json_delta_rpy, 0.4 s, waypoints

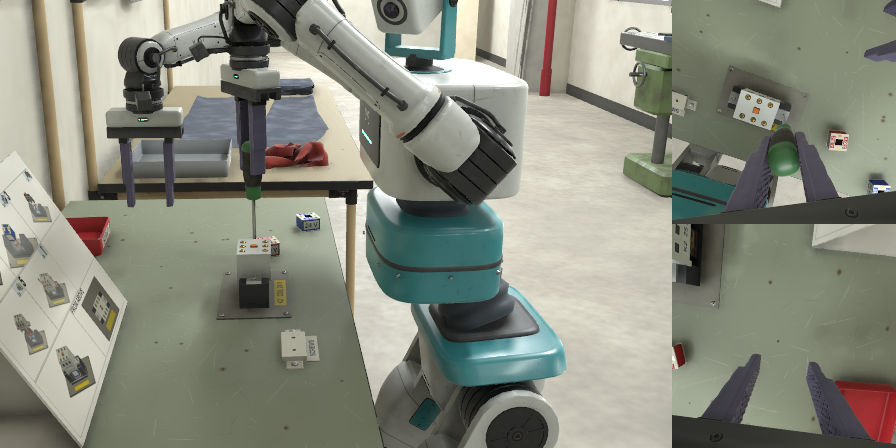R 514 -212 131, 0 0 -100, 100 -3 0, 58. L 327 -114 215, -1 0 -100, 45 -89 0, 29. Base. Camera 332 1204 538, -11 -94 -31, -99 11 1

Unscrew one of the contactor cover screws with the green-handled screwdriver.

{"right": {"position": {"x": 0.3, "y": -0.1, "z": 0.0}}, "left": {"position": {"x": -0.9, "y": -0.8, "z": -3.0}, "rotation": {"roll": 0.1, "pitch": -0.1, "yaw": 49.0}, "grip": 0.15}, "base": {"forward": 0.1, "left": 0.0, "turn_left": 0.0}}
